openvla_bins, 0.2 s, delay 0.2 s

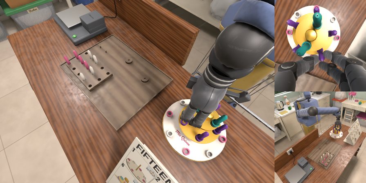R 174 68 446, 1 55 84, -43 76 -49, 2, tips 0 -13 176, 15 16 178, -15 7 176. Camera 594, 0 -50 -86

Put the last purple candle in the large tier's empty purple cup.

128 131 133 128 128 128 0 128 128 128 128 128 128 128 128 128
